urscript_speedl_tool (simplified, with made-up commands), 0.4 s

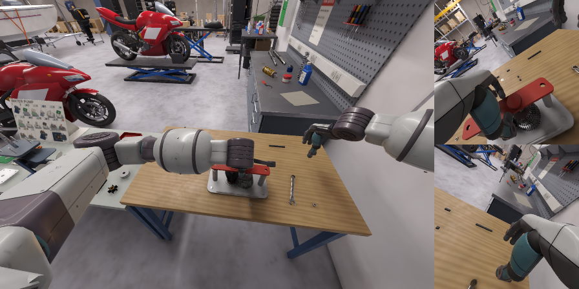R 438 492 485, 1 100 0, 29 -1 96, 68, tips 21 13 153, 34 102 155, 9 102 154. L 108 537 398, 2 100 0, -12 0 -99, 25, tips 25 -27 134, 26 -89 135, 9 -56 79. Base. Camera 670, 0 70 72, 100 0 0

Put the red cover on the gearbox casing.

right: speedl(in_tool([0.000, 0.000, 0.000, 0.00, 0.00, 0.00]), a=5)
right: rq_move(107)
right: set_thumb([0.000, 0.000, 0.000])
right: set_index([0.000, 0.000, 0.000])
right: set_middle([0.000, 0.000, 0.000])
left: speedl(in_tool([-0.003, 0.000, 0.022, 0.00, 0.03, 0.01]), a=5)
left: rq_move(235)
left: set_thumb([0.000, 0.000, 0.000])
left: set_index([0.000, 0.000, 0.000])
left: set_middle([0.000, 0.000, 0.000])
set_base([0.000, 0.000, 0.000])
